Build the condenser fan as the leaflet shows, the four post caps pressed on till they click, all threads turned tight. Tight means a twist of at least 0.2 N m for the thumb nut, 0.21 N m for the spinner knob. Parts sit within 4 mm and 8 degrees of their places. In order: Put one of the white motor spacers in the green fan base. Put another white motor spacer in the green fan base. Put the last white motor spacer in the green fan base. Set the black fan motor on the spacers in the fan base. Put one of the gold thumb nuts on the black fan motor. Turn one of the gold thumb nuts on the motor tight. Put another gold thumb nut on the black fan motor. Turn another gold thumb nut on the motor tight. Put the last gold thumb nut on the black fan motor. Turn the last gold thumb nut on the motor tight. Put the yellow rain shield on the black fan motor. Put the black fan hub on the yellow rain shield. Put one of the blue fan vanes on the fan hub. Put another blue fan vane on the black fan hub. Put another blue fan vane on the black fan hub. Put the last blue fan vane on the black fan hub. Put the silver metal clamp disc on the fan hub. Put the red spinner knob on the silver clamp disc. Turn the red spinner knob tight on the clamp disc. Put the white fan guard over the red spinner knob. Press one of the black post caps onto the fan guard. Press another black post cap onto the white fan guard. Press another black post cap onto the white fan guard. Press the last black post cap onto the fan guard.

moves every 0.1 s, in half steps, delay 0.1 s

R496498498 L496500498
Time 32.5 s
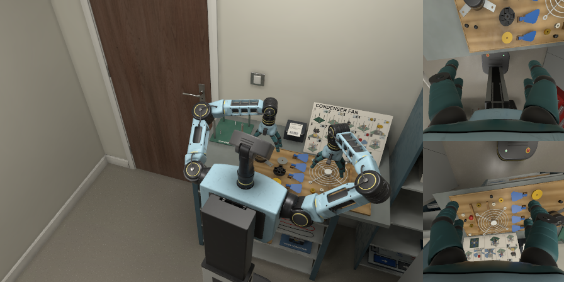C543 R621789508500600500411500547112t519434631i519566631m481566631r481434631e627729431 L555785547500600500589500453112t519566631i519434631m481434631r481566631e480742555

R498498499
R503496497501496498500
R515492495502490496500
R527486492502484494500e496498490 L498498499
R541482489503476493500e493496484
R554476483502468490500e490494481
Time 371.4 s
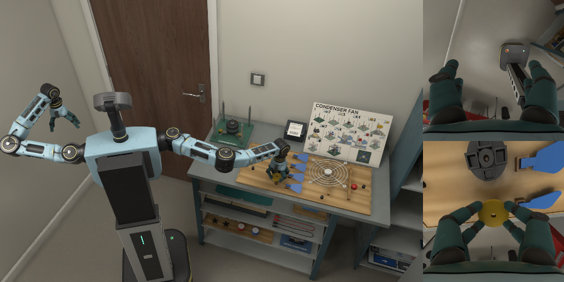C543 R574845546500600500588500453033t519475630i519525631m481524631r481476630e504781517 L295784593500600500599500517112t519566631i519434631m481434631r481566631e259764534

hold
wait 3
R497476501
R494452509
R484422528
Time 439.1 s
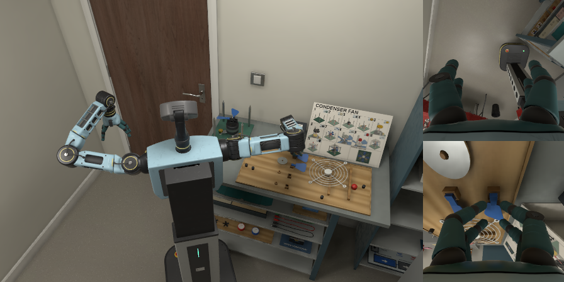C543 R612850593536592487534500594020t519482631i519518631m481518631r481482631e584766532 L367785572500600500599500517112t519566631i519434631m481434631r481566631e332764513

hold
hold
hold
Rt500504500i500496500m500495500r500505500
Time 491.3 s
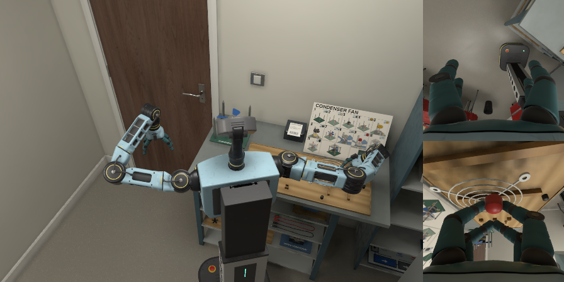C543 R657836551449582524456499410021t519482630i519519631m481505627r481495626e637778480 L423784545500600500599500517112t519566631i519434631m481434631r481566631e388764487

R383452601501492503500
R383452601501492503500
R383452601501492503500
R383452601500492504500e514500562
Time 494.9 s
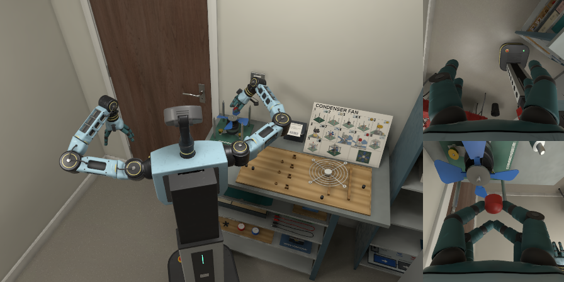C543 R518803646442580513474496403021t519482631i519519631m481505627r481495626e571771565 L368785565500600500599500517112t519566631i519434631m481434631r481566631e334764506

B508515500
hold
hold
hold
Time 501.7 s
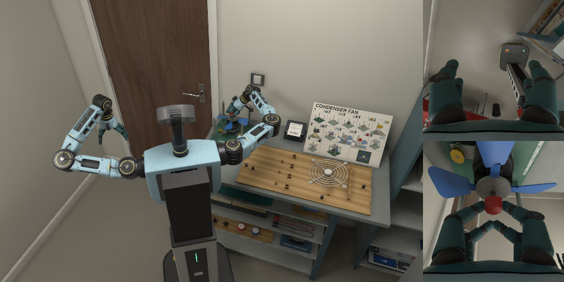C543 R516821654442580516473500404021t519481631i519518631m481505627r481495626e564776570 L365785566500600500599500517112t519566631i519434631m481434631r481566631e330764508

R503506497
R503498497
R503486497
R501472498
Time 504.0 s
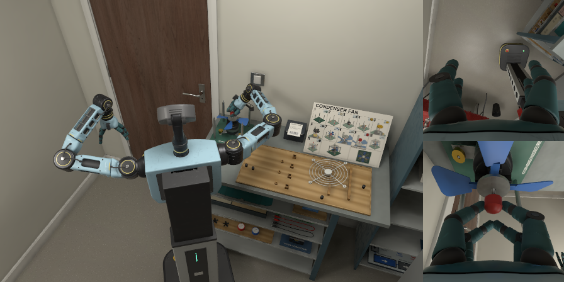C543 R517820654442580516473500404021t519481631i519518631m481505627r481495626e565776570 L365785566500600500599500517112t519566631i519434631m481434631r481566631e330764508

R500512496
R500510496503500499500
R501508498
hold
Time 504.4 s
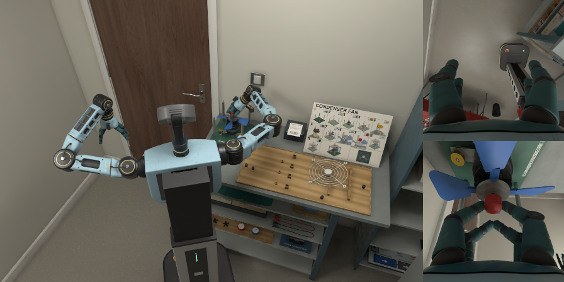C543 R517822654442580517473500404021t519481631i519518631m481505627r481495626e565777569 L365785566500600500599500517112t519566631i519434631m481434631r481566631e330764508

R501500498500500500500
hold
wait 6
R500502496
R500504496t500516494i501474487m500487492r500514493
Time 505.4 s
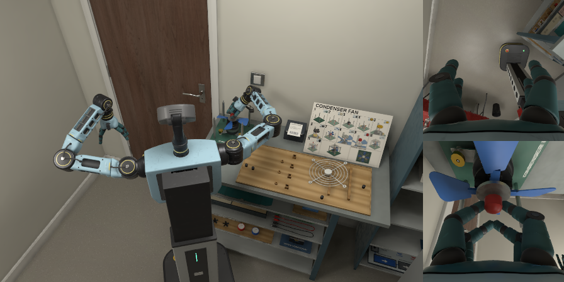C543 R517822654442580517473500404021t519481631i519518631m481505627r481495626e565777570 L365785566500600500599500517112t519566631i519434631m481434631r481566631e330764508

Rt500506499i500491497m500495498r500505498
Rt500499500i500501500m500501500r500499500
Rt500497500i500503500m500503500r500497500
Rt500496499i500505500m500505500r500495500
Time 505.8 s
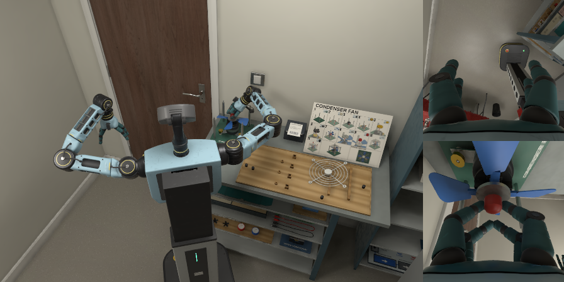C543 R517822654442580517473501404024t519479631i519520631m481506627r481493627e565777569 L365785566500600500599500517112t519566631i519434631m481434631r481566631e330764508

Rt500494499i500507500m500513502r500488502
Rt500494499i500504500m500514503r500486503
R501498498t500498500m500513503r500488503
R501498498500494500500t500501500m500509502r500492502
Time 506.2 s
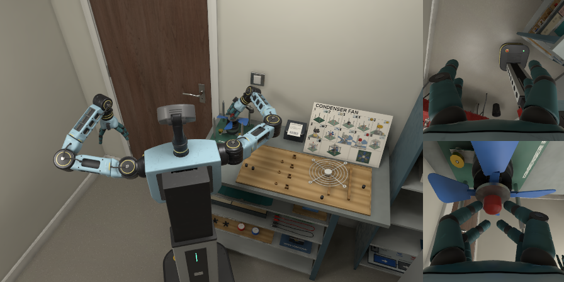C543 R517823654442580517473500404036t519473630i519525631m481518629r481482629e565777569 L365785566500600500599500517112t519566631i519434631m481434631r481566631e330764508

R502498496499464493500t500502501r500495502
R500498494499430487500m500503501
R499498493500406483500r500498501
R496498490501394481500
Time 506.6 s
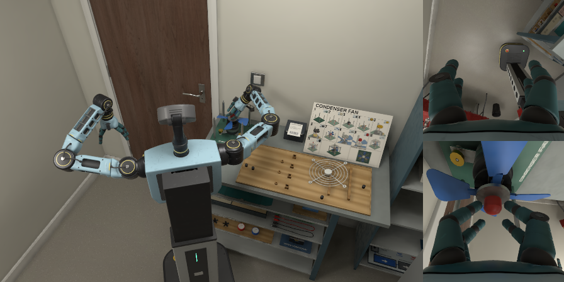C543 R518823653444583503495501400035t519474631i519525631m481524631r481476631e557777577 L365784566500600500599500517112t519566631i519434631m481434631r481566631e330764508

R496498488504390480500
R497496486508388480500
R498498484512390481500
R499496482513390484500
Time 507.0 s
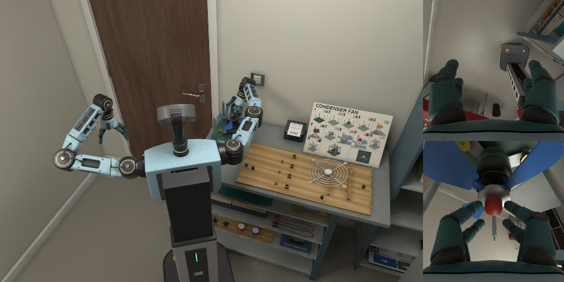C543 R518823651460588475554501416035t519475631i519525631m481525631r481475631e535774589 L365785566500600500599500517112t519566631i519434631m481434631r481566631e330764508

R504498484515390485500
R508498486516390487500
R511498489519388490500e526478493
R513500488520388493500
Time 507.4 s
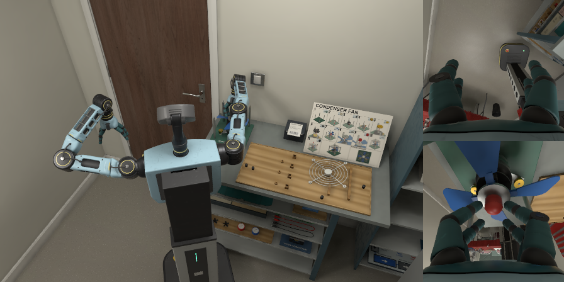C543 R519823650486593467593501463035t519475631i519525631m481525631r481475631e527772591 L365785566500600500599500517112t519566631i519434631m481434631r481566631e330764508

R515502489520390498500
R515504491519390501500
R515502495519390506500
R513502499518390509500
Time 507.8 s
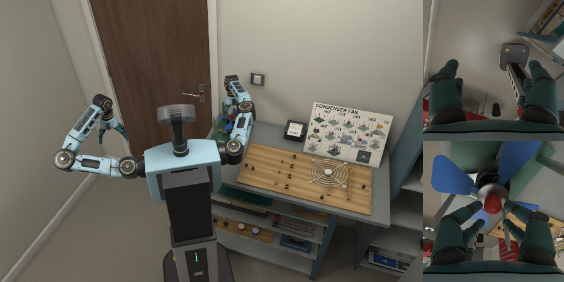C543 R522824649507597476596500526035t519475631i519525631m481525631r481475631e539768587 L365785566500600500599500517112t519566631i519434631m481434631r481566631e330764508

R514502503516390513500
R513502505514390514500
R514502508513390516500
R511502509510390519500
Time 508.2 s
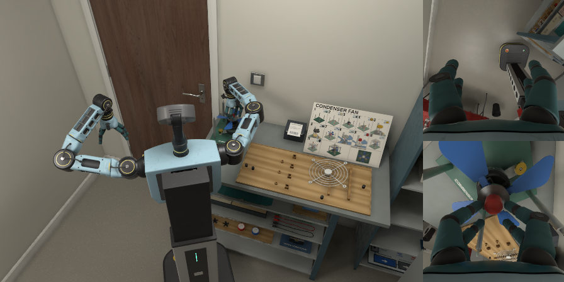C543 R524824650511599491562500578035t519475631i519525631m481525631r481475631e547768583 L365785566500600500599500517112t519566631i519434631m481434631r481566631e330764508

R511502511507390520500
R508502512505394519500t500505500i500496500m500496500r500505500
R504500510503422514500t500512500i500489500m500488500r500512500
R502500505501456509500i500489500r500511500
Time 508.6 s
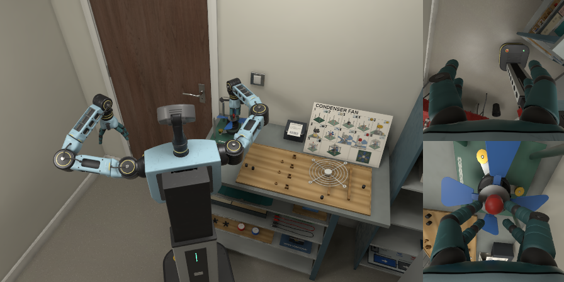C543 R525825653503600500505500600031t519477631i519524631m481523631r481477631e551769581 L365785566500600500599500517112t519566631i519434631m481434631r481566631e330764508

Rt500502499i500497499m500497499r500504499
Rt500508495i500486494m500490495r500510494
Rt500516492i500474488m500481490r500520489
R499498497500506500500t500520491i500469485m500476487r500525486
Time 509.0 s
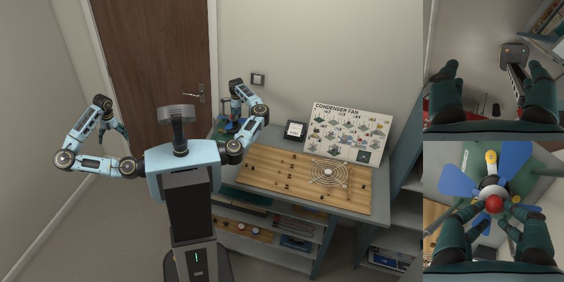C543 R525825653500600500493500600025t519481631i519521631m481513629r481488629e551770581 L365785566500600500599500517112t519566631i519434631m481434631r481566631e330764508

R499498491500544500500m500482490r500518490
R499498482500590500500t499521491i500468484m500484491r500516491
R494498478500626500500
R490498477500644500500
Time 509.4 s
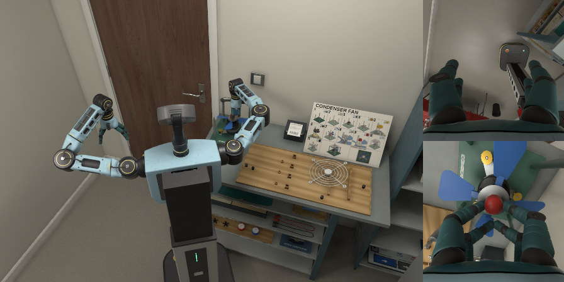C543 R525825652500600500522500598022t518481630i519520630m481506626r481495625e553770580 L365785566500600500599500517112t519566631i519434631m481434631r481566631e330764508

R485498479500650500500
R482498480500652500500
R480498485500652500500
R479498489500652500500e494490504
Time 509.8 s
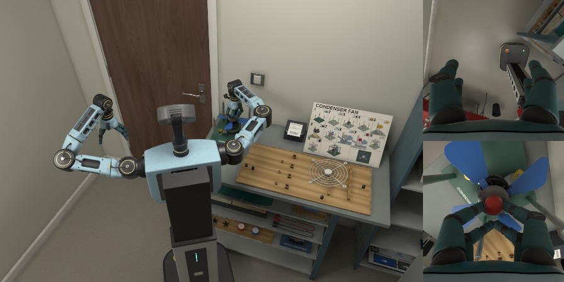C543 R523825649500600500588500548022t518481630i519520630m481506626r481496626e554770579 L365785566500600500599500517112t519566631i519434631m481434631r481566631e330764508

R478498495500652500500e488490508
R478498500500652500500
R481498505500652500500
R481498510500652500500
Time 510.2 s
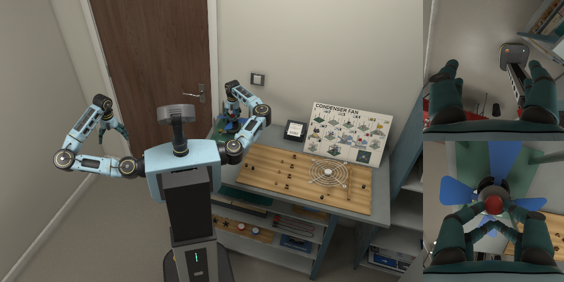C543 R519825649500600500594500465022t518481630i519519630m481506626r481496626e553768580 L365785566500600500599500517112t519566631i519434631m481434631r481566631e330764508

R484498513501652498500
R489498517501652498500
R492498519501652498500
R499498519502652501500
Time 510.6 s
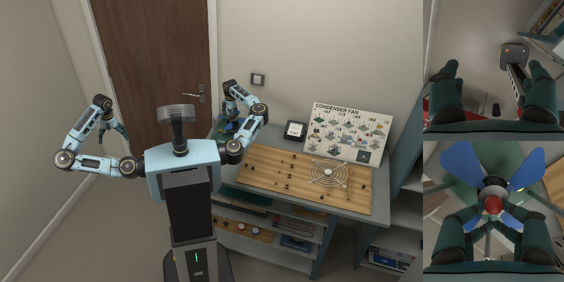C543 R516825652500600500534500406022t518481630i519519630m481506626r481496626e549768582 L365785566500600500599500517112t519566631i519434631m481434631r481566631e330764508

R503498519502652501500
R508498518502652501500i499469484e478494512
R513498516500652500500i499469484
R516498513501652498500i499469484
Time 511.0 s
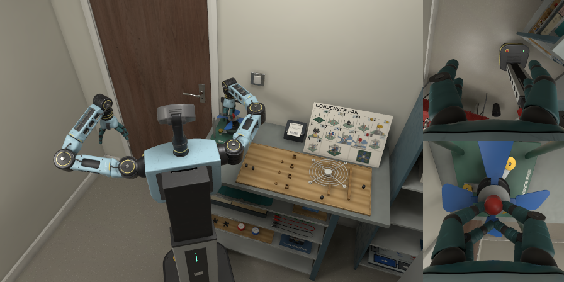C543 R516825655499600500451500413022t518481630i519519630m481506626r481496626e546768584 L365785566500600500599500517112t519566631i519434631m481434631r481566631e330764507

R520498508501652498500i498469484
R522498505501652498500i498469484
R524498499500652500500i498469484
R524498495500652500500i498469484
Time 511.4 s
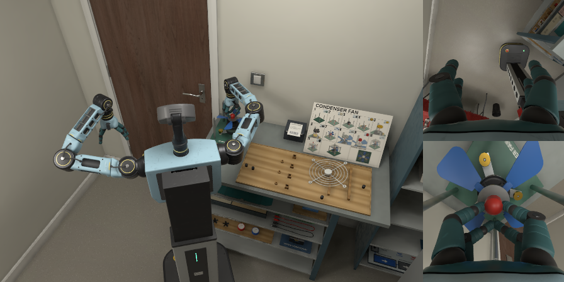C543 R520825658500600500402500481022t518481630i519519630m481506626r481496626e545768584 L365785566500600500599500517112t519566631i519434631m481434631r481566631e330764507

R524498488500652500500i498469484
R521498485500646500500t501517493i498474488m500487493r500512493
R516498487500608500500t500507498i499490497m500495498r500505498
R508498490500562500500t500499500i500501500m500501500r500499500
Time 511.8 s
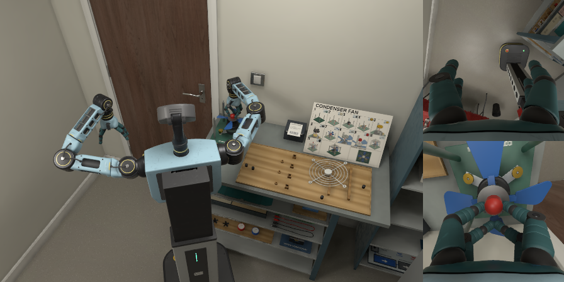C543 R523825657500600500421500561022t518481630i519520630m481506626r481495626e547768583 L365785566500600500599500517112t519566631i519434631m481434631r481566631e330764507

Rt500497500i500503500m500503500r500497500
Rt500495500i500504500m500505500r500495500
hold
Rt500498500m500504501r500496501
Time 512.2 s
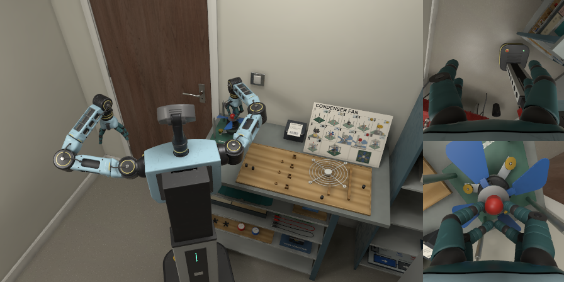C543 R524825656500600500433500574030t518477630i519524631m481510627r481492626e548768583 L365785566500600500599500517112t519566631i519434631m481434631r481566631e330764508

Ri500501500m500509503r500490503
Rt501499501m500511504r500488504
Rm500510503r500488503
Rm500507502r500491502
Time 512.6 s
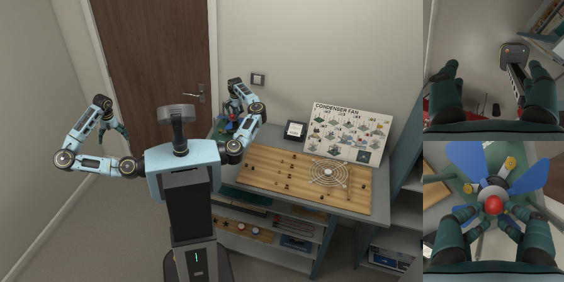C543 R524825656500600500433500574033t518476631i519525631m481519629r481482629e548768583 L365785566500600500599500517112t519566631i519434631m481434631r481566631e330764508

Rm500505501
Rr500497501
hold
Rr500499501
R498498499500478500500
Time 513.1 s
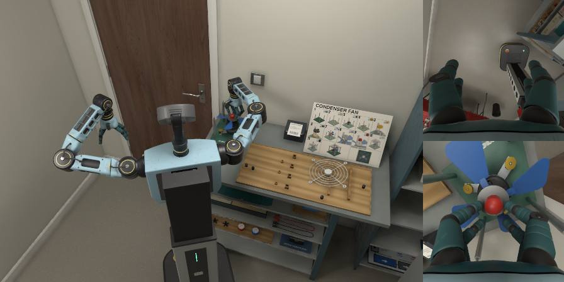C543 R524825656500600500433500574034t519475631i519525631m481524631r481475631e548768583 L365785566500600500599500517112t519566631i519434631m481434631r481566631e330764508

R491498505500434500500e484498507
R484498507500390500500e478496512
R480498507500362500500
R477498504500352500500
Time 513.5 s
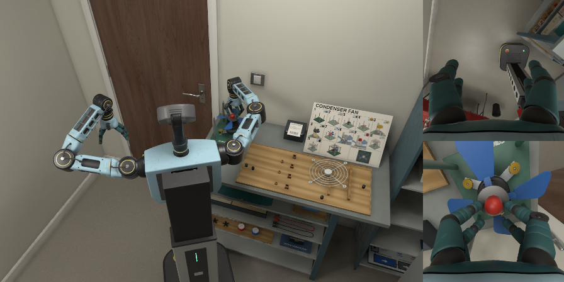C543 R522825657500600500410500543034t519475631i519525631m481525631r481475631e545767584 L365785566500600500599500517112t519566631i519434631m481434631r481566631e330764508

R477498499500350500500
R477500493500350500500
R479500487500348500500
R481500484500348500500
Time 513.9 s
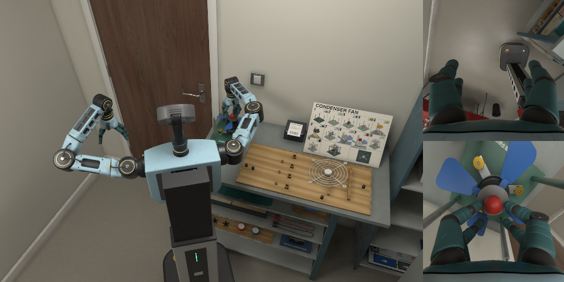C543 R518825657500600500408500460034t519475631i519525631m481525631r481475631e544768585 L365785566500600500599500517112t519566631i519434631m481434631r481566631e330764508

R485498479499348502500
R490498477499348502500
R495498474500350500500
R500498474500350500500
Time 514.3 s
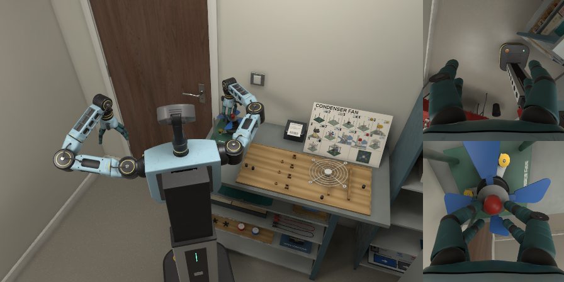C543 R516825654500600500472500404034t519475631i519525631m481525631r481475631e547769583 L365785566500600500599500517112t519566631i519434631m481434631r481566631e330764508

R504498474500350500500e520496489
R510500476499348502500
R514500477499348502500
R516500481499348502500
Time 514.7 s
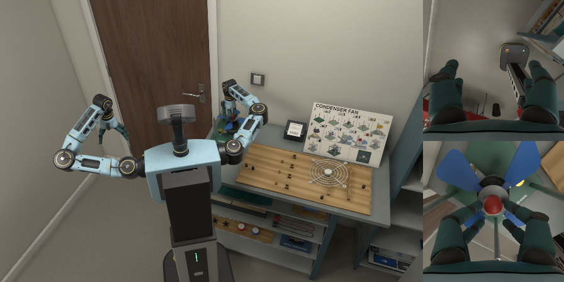C543 R517825650500600500554500416034t519475631i519525631m481525631r481475631e551768581 L365785566500600500599500517112t519566631i519434631m481434631r481566631e330764508

R521498485500348500500
R523498490500350500500
R526498495500350500500
R524500499500350500500
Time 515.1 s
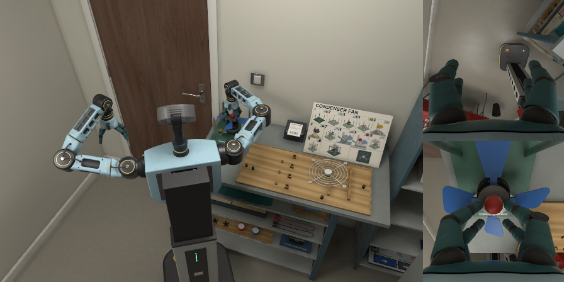C543 R520825648500600500599500487034t519475631i519525631m481525631r481475631e554769579 L365785566500600500599500517112t519566631i519434631m481434631r481566631e330764508

R524500505500348500500e500502500
R522500509500348500500e493496506
R518498514500348500500
R515498517500348500500
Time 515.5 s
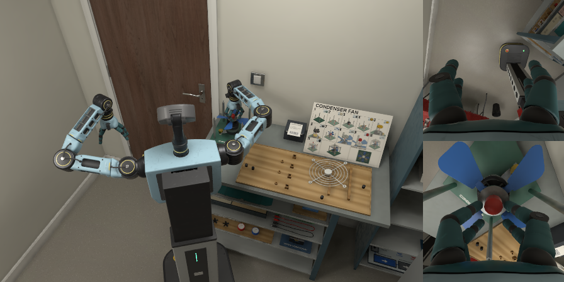C543 R524825650500600500574500567034t519475631i519525631m481525631r481475631e554769579 L365785566500600500599500517112t519566631i519434631m481434631r481566631e330764508

R510498519500348500500
R506500517500370500500t500511500i500490500m500490500r500511500
R503500510500416500500t500512500i500489500m500489500r500512500
Rt500506500i500494500m500494500r500506500
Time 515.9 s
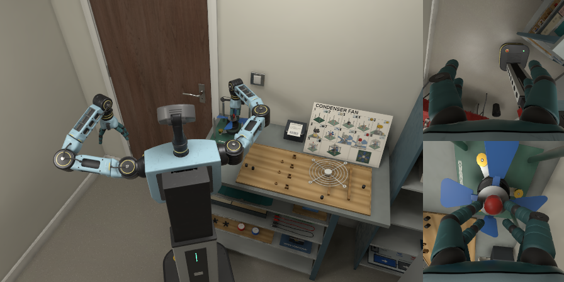C543 R525825653500600500503500600026t519479632i519522631m481521631r481479631e551770581 L365785566500600500599500517112t519566631i519434631m481434631r481566631e330764508

Rt500505497i500492497m500494497r500506497
Rt500512494i500479491m500485493r500515492
Rt500519490i500469484m500475486r500526485
R500498496500520500500t500519491r500522487
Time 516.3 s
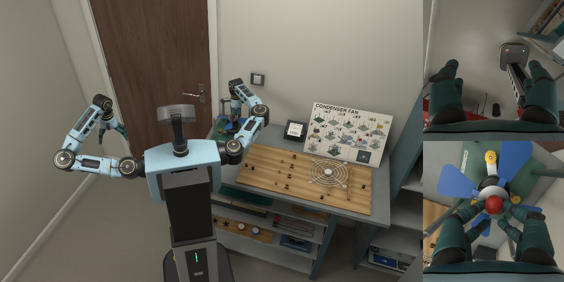C543 R525825653500600500493500600023t519481631i519520631m481510627r481491628e551770581 L365785566500600500599500517112t519566631i519434631m481434631r481566631e330764508

R499496487500566500500t500522491i500468484m500483491r500517491
R498496480500610500500
R492496477500638500500
R488498478500648500500
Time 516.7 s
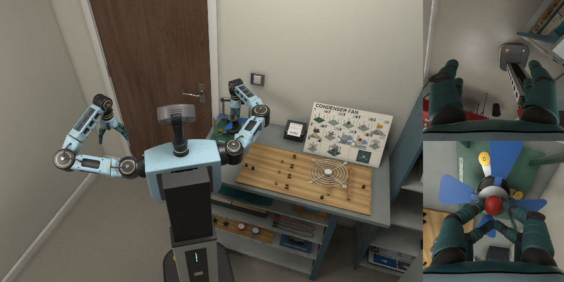C543 R525825652500600500531500595022t519482630i519519630m481506626r481495626e553770580 L365785566500600500599500517112t519566631i519434631m481434631r481566631e330764508

R484498481500650500500e503492497
R481498484500652500500
R479498487500652500500
R477498493500652500500
